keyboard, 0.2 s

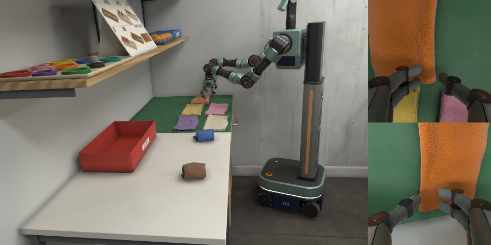R 168 572 2436, -20 98 4, -96 -20 17, 26, tips 0 -21 145, 12 21 146, -12 22 146. L 140 578 2255, -9 98 16, 98 12 -16, 26, tips 0 22 145, 12 -21 147, -12 -21 147. Base. Camera 630, -2 32 95, 100 7 0

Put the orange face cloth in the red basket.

R> d3 f17 w1 e1 l1 x7 thumb 0 3 0 index 0 -2 0 middle 0 -3 0 L> f13 w4 k3 q2 j2 x8 thumb 0 -3 0 index 0 3 0 middle 0 2 0
